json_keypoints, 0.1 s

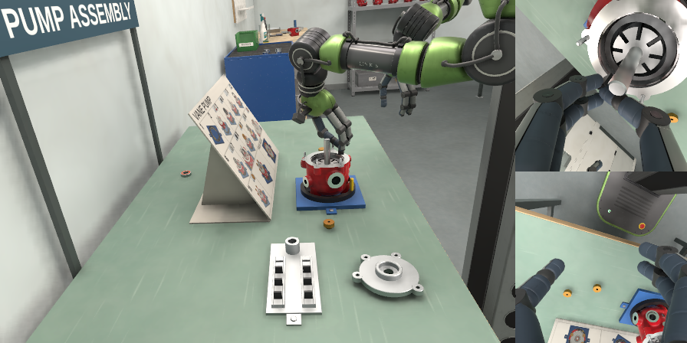R 161 -195 1000, 0 0 -100, -47 88 0, 82, tips 0 -51 145, 12 49 146, -12 49 146. L 314 51 983, -49 6 -87, 64 -66 -40, 0, tips 0 7 145, 12 -6 147, -12 -3 146. Base. Camera 328 933 1319, 20 -89 -41, -98 -18 -9
{"right": {"points": [160.7, -194.9, 1120.2, 185.2, -239.5, 1000.1, 136.6, -149.5, 1000.3], "thumb": [0.0, -50.5, 145.5], "index": [11.5, 48.9, 146.2], "middle": [-11.5, 48.8, 146.2]}, "left": {"points": [372.5, 43.6, 1087.6, 320.5, 44.2, 979.0, 307.7, 57.3, 987.0], "thumb": [0.0, 6.5, 145.1], "index": [11.5, -6.4, 146.9], "middle": [-11.5, -3.4, 145.6]}, "base": [0.0, 0.0, 0.000]}

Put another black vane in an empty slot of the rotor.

{"right": {"points": [160.4, -194.8, 1120.2, 185.1, -239.7, 1000.2, 136.3, -149.2, 1000.3], "thumb": [0.0, -50.3, 145.4], "index": [11.5, 49.2, 146.2], "middle": [-11.5, 49.2, 146.2]}, "left": {"points": [372.5, 44.1, 1084.4, 321.1, 44.0, 975.5, 308.3, 57.2, 983.4], "thumb": [0.0, 2.3, 142.9], "index": [11.5, -0.8, 144.7], "middle": [-11.5, -1.6, 144.9]}, "base": [0.1, 0.0, 0.000]}
